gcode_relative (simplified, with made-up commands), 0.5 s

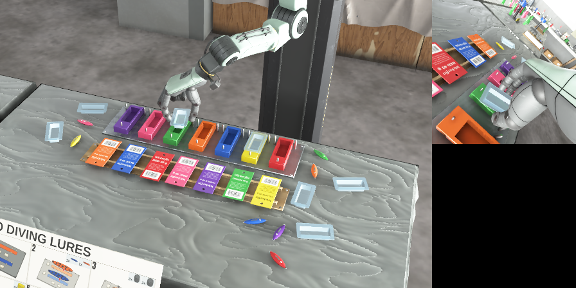R 471 -230 78, 1 -2 -100, 24 -97 2, 49, tips 19 21 149, 31 89 150, 9 90 150, -13 49 76. Base. Camera 1788 377 1113, -74 -27 -62, -36 93 2

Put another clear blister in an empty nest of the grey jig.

G91 G1 X-7.8 Y-85.4 Z-11.4 A0.3 B0.2 C-10.0 S34.3
